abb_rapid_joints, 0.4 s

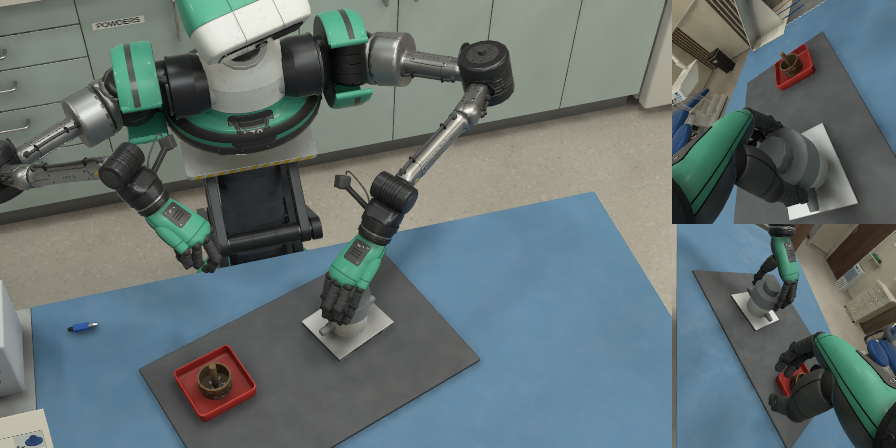R joints 88 67 -53 123 95 -77 6, 449 -156 1029, 1 0 -100, 64 77 1, 28, tips 15 25 125, 24 68 126, 6 68 125, -10 40 66, -21 39 60. L joints 124 49 -110 105 106 -47 -6, 534 88 948, 1 0 -100, -55 84 -1, 77, tips 16 -1 126, 21 -95 127, 4 -91 126, -12 -92 122, -27 -93 108. Torso joints 188. Base. Camera 1546 -167 2294, -65 15 -74, 24 97 -1
T_ROB_R: MoveAbsJ [88.2,66.5,-52.9,122.8,95.5,-76.7,5.9], vmax, fine, tool0;
T_ROB_R: g_MoveTo 28.0;
T_ROB_R: Set_thumb [14.8,25.1,124.5];
T_ROB_R: Set_index [24.0,68.2,125.5];
T_ROB_R: Set_middle [6.3,68.0,125.3];
T_ROB_R: Set_ring [-9.9,40.4,65.8];
T_ROB_R: Set_little [-21.3,38.7,59.5];
T_ROB_L: MoveAbsJ [123.7,49.4,-110.1,105.1,106.2,-46.5,-5.8], vmax, fine, tool0;
T_ROB_L: g_MoveTo 76.9;
T_ROB_L: Set_thumb [15.7,-1.3,125.6];
T_ROB_L: Set_index [21.1,-95.1,127.0];
T_ROB_L: Set_middle [3.5,-91.4,126.0];
T_ROB_L: Set_ring [-12.4,-92.0,121.8];
T_ROB_L: Set_little [-27.0,-92.6,108.0];
Set_torso [187.6];
Set_base [0.0,0.0,0.0];

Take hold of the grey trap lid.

T_ROB_R: MoveAbsJ [88.3,66.4,-52.9,122.8,95.5,-76.8,5.9], vmax, fine, tool0;
T_ROB_R: Set_thumb [15.0,24.7,124.5];
T_ROB_R: Set_middle [6.3,68.0,125.4];
T_ROB_R: Set_ring [-9.9,40.2,65.0];
T_ROB_R: Set_little [-20.7,38.7,59.1];
T_ROB_L: MoveAbsJ [109.0,40.4,-94.7,82.5,129.1,-73.5,-65.8], vmax, fine, tool0;
T_ROB_L: g_MoveTo 61.5;
T_ROB_L: Set_thumb [14.0,-16.8,126.4];
T_ROB_L: Set_index [20.8,-90.6,127.7];
T_ROB_L: Set_middle [4.5,-79.4,125.0];
T_ROB_L: Set_ring [-12.4,-91.0,121.8];
T_ROB_L: Set_little [-27.1,-93.3,107.7];
Set_base [0.1,0.0,0.0];
